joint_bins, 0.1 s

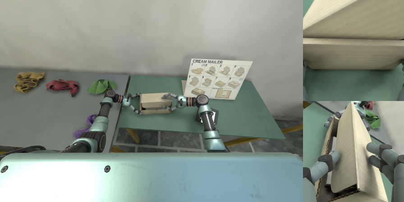R joints 4 11 90 81 -80 -29, 484 -88 117, 20 92 -33, 83 2 56, 43, tips 0 -30 146, 12 28 147, -12 32 147. L joints 19 5 62 67 -87 -9, 515 77 35, 2 -88 -47, -100 -2 0, 126, tips 0 81 141, 12 -79 142, -12 -77 144. Torso joints 766. Base. Head 0 58. Camera 121 0 713, 53 0 -85, 0 -100 0

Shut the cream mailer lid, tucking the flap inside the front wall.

128 128 126 129 128 123 92 128 126 128 128 129 128 128 128 128 128 128 128 128 128 128 255 128 128 128 128 128 128 128 128 128 128 128 128 128 128 128
